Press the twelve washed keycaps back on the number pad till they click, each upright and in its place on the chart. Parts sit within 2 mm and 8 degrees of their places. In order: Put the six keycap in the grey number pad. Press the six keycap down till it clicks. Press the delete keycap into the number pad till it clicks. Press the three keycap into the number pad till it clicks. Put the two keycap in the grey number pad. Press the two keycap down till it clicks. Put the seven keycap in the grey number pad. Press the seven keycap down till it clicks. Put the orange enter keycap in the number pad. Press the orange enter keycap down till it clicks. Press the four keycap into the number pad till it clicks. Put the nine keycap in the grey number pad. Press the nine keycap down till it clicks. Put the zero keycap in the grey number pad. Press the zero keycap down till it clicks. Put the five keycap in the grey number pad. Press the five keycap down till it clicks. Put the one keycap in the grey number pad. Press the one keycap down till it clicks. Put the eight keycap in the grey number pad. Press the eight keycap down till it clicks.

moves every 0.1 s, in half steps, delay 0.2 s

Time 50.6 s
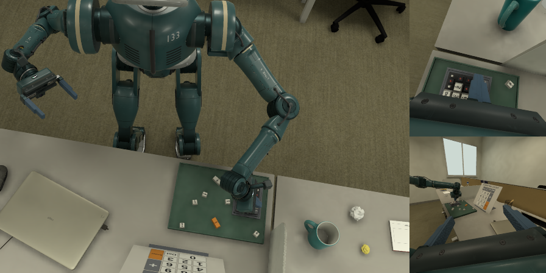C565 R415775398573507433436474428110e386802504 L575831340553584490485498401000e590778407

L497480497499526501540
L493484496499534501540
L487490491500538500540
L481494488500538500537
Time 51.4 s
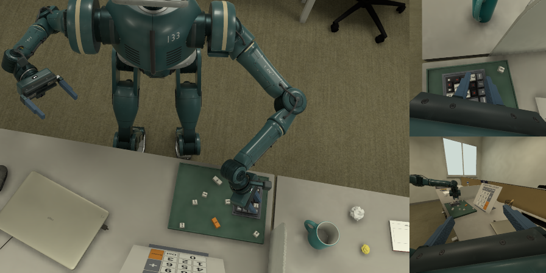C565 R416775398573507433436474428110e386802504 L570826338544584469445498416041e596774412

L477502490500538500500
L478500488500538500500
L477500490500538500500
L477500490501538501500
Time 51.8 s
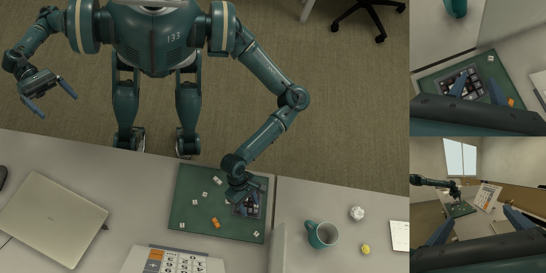C565 R416775398573507433436474428110e386802504 L565826335534584457423498436046e599773414

L477502490501540501500
L477500490500540500500
L477500490500538500500e510490509
L477500490500538500500e507486504
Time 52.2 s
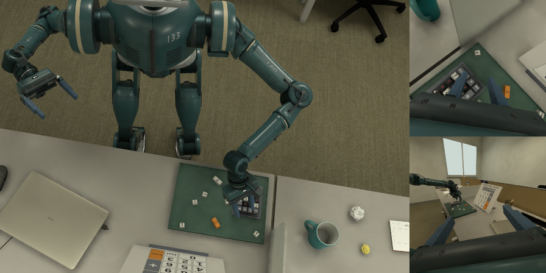C565 R416775398573507433436474428110e386802504 L560826333520584449408498462046e601772417

L477500490500538500500
L475500491501538501500
L475500491501538501500
L477500490499540501500
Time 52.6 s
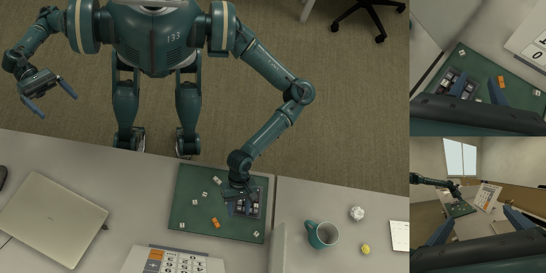C565 R416775398573507433436474428110e386802504 L555826331505584445401499490046e602770417

L477500493499540501500
L477500493500538500500
L475500491500538500500
L475500491500540500500
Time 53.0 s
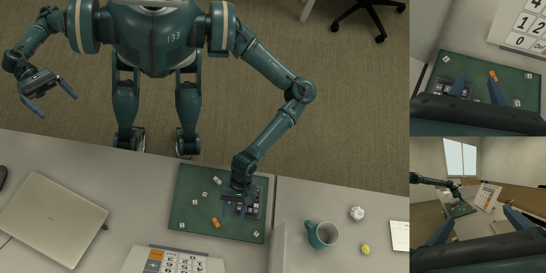C565 R416775398573507433436474428110e386802504 L549826329488584446402499520046e603770418

L477498493500540500500
L477498493500540500500
L475500491500538500500
L474504493500538500500
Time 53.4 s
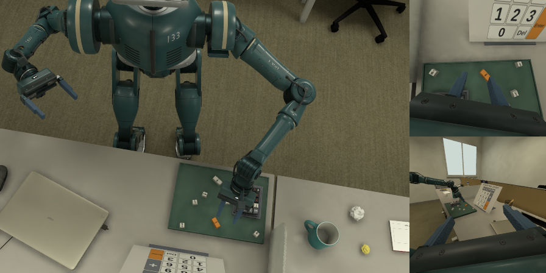C565 R416775398573507433436474428110e386802504 L544826328473584452412499548046e601770416

L476508494500540500500
L480518495500540500500
L484526497500538500500
L487528499500536500500
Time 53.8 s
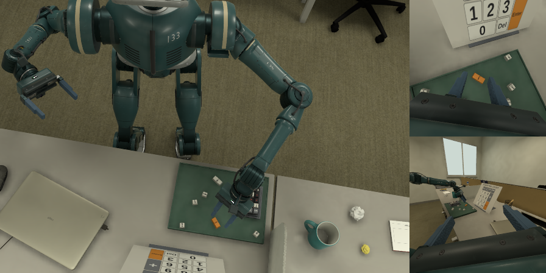C565 R416775398573507432436474428110e386802504 L539827326461584462430500571046e598771412

L492524500500532500500
L496514502500518500500
L499504499500506500500
hold
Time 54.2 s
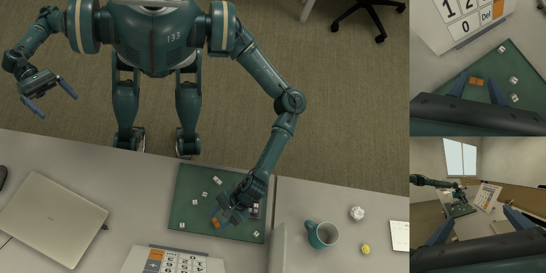C565 R416775398573507432436474428110e386802504 L536833326453584473450500586046e594775409

L500500500
hold
L501508501
L500514500
L500512500
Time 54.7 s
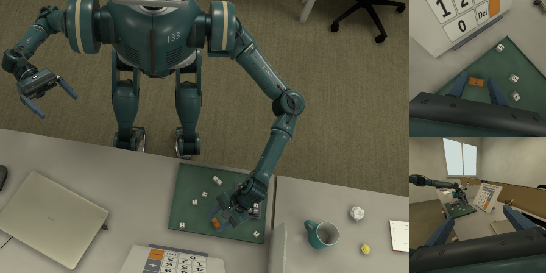C565 R416775398573507433436474428110e386802504 L536833326452584473451500587046e594775409

L500508500
hold
hold
L500500500500500500483
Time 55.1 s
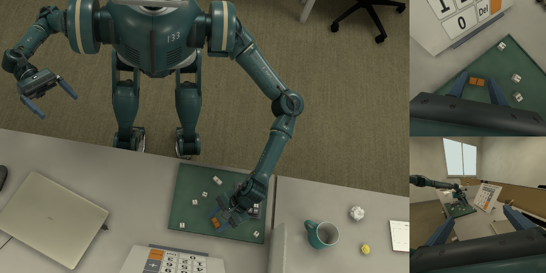C565 R416775398573507433436474428110e386802504 L536835326452584473451500587046e593776409

hold
hold
hold
hold
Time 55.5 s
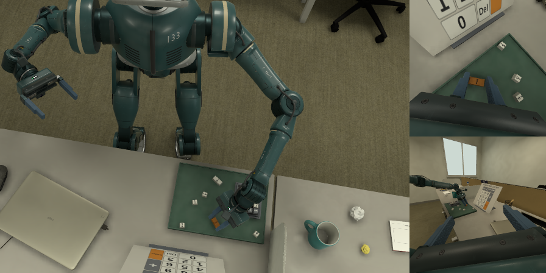C565 R416775398573507433436474428110e386802504 L536835326452584473451500587033e593776409

L501500499500500500495
hold
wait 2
L500474500499486499500
L501452501500472500500
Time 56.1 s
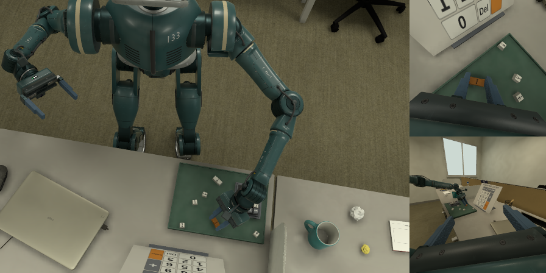C565 R416775398573507433436474428110e386802504 L537835326452584473451500587033e593776409

L506452505500466500500e526468516
L512466508500464500500e525472517
L515480511500462500500
L516490515500460500500
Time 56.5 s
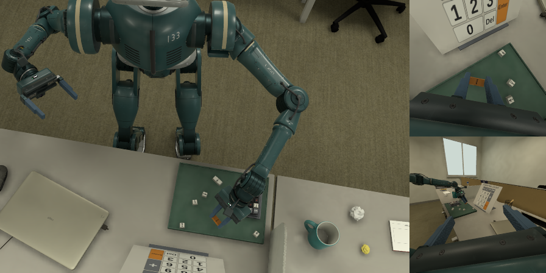C565 R416775398573507433436474428110e386801504 L537827327459584464434500575033e598770412

L516496515500460500500
L516500515501462501500
L515502516503462500500
L515500516501460499500
